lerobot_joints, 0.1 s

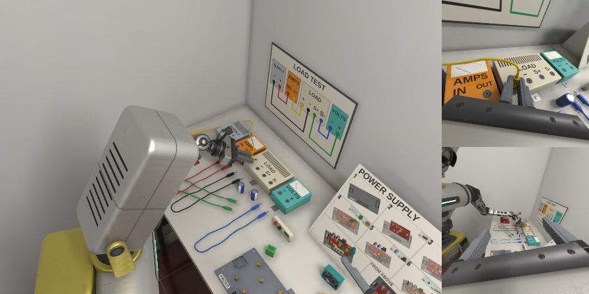R joints 51 36 -13 93 -49 87 -68, 424 -140 1271, -17 98 -7, 90 18 40, 110. L joints -12 43 23 86 -91 39 -52, 477 505 915, 89 -17 -43, -19 -98 0, 10. Torso joints 474. Base. Camera 173 -401 1961, 14 68 -72, 98 -20 0
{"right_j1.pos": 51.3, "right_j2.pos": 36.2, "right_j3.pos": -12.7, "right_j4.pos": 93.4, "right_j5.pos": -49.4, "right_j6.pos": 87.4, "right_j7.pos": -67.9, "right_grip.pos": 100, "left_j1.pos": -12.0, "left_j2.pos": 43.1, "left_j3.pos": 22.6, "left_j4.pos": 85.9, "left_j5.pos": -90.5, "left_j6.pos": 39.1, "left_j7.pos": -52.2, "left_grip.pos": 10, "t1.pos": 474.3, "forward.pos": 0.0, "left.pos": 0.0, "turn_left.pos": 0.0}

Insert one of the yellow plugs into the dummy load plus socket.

{"right_j1.pos": 51.0, "right_j2.pos": 36.3, "right_j3.pos": -12.6, "right_j4.pos": 93.6, "right_j5.pos": -49.3, "right_j6.pos": 87.4, "right_j7.pos": -68.0, "right_grip.pos": 100, "left_j1.pos": -12.3, "left_j2.pos": 43.1, "left_j3.pos": 23.1, "left_j4.pos": 86.5, "left_j5.pos": -90.5, "left_j6.pos": 38.8, "left_j7.pos": -52.1, "left_grip.pos": 0, "t1.pos": 474.9, "forward.pos": -0.1, "left.pos": 0.0, "turn_left.pos": 0.0}
